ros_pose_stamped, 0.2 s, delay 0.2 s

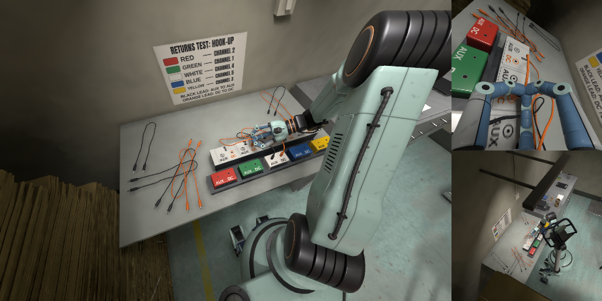R 378 -42 971, 24 86 -46, 97 -22 9, 0, tips 0 -9 132, 5 0 133, -4 2 133. Base. Camera 39 189 1503, 51 -17 -85, -31 -95 0
pose: {position: {x: 0.3783, y: -0.0417, z: 0.9706}, orientation: {x: -0.653, y: -0.549, z: -0.430, w: 0.295}}
gripper: {position: 0.0000}
thumb: {thumb_x: 0.0000, thumb_y: -0.0095, thumb_z: 0.1322}
index: {index_x: 0.0049, index_y: -0.0003, index_z: 0.1332}
middle: {middle_x: -0.0044, middle_y: 0.0016, middle_z: 0.1329}
base: {forward: 0.0000, left: 0.0000, turn_left: 0.000}

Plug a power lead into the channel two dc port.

pose: {position: {x: 0.3780, y: -0.0441, z: 0.9676}, orientation: {x: -0.655, y: -0.553, z: -0.425, w: 0.289}}
gripper: {position: 0.0254}
thumb: {thumb_x: 0.0000, thumb_y: 0.0104, thumb_z: 0.1153}
index: {index_x: -0.0231, index_y: -0.0133, index_z: 0.1012}
middle: {middle_x: 0.0225, middle_y: -0.0133, middle_z: 0.1019}
base: {forward: 0.0000, left: -0.0002, turn_left: 0.000}
